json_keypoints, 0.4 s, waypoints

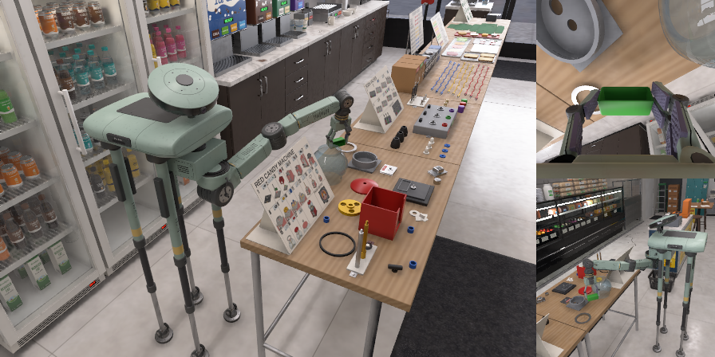R 493 653 109, -12 17 -98, -64 -76 -6, 79. Base. Camera 1070 -1025 998, -43 73 -53, 87 49 -3
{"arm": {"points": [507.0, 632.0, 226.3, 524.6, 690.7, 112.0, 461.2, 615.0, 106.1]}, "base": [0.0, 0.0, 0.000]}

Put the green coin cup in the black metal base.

{"arm": {"points": [502.5, 632.4, 255.8, 521.5, 686.6, 141.7, 466.6, 618.7, 134.0]}, "base": [0.0, -0.1, 0.000]}
